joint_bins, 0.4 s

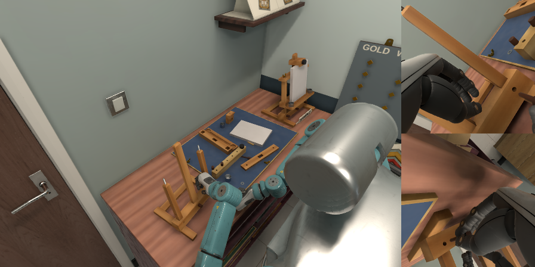R joints 65 49 -109 123 -30 -41 -15, 449 -97 852, 98 12 -17, -19 85 -49, 1, tips 14 37 124, 22 46 123, 7 59 125. L joints 41 5 -61 102 -16 -80 48, 519 -36 886, 38 4 -93, -90 24 -36, 8, tips 16 -36 124, 23 -58 125, 6 -58 125. Torso joints 297. Base. Camera 67 376 1696, 56 -53 -64, -72 -69 -6

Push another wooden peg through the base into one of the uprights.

128 128 128 128 128 128 128 0 128 128 128 128 128 128 128 128 128 125 128 127 112 123 143 135 21 128 128 128 128 128 128 128 128 128 128 128 128 128
